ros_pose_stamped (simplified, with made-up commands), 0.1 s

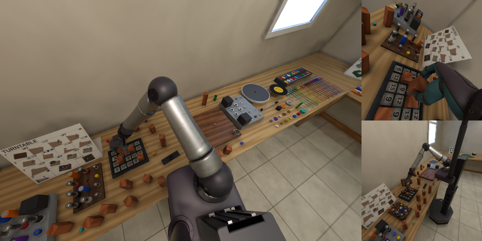R 396 449 171, 0 0 -100, 1 100 0, 35, tips 15 20 124, 23 70 125, 7 70 125, -10 42 56, -22 42 51. Base. Camera 13 140 925, 56 -13 -82, -23 -97 0
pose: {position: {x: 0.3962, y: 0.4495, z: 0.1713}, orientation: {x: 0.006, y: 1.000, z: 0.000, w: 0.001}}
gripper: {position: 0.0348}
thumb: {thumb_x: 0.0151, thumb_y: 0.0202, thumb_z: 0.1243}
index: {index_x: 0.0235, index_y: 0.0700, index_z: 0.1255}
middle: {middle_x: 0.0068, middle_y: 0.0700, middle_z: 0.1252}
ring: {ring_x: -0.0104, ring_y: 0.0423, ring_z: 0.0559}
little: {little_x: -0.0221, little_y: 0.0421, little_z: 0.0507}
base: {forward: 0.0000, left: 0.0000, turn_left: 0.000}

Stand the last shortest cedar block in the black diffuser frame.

pose: {position: {x: 0.3484, y: 0.5024, z: 0.1622}, orientation: {x: -0.083, y: 0.997, z: 0.002, w: 0.000}}
gripper: {position: 0.0202}
thumb: {thumb_x: 0.0163, thumb_y: 0.0392, thumb_z: 0.1202}
index: {index_x: 0.0225, index_y: 0.0612, index_z: 0.1233}
middle: {middle_x: 0.0060, middle_y: 0.0615, middle_z: 0.1224}
ring: {ring_x: -0.0106, ring_y: 0.0425, ring_z: 0.0557}
little: {little_x: -0.0215, little_y: 0.0417, little_z: 0.0510}
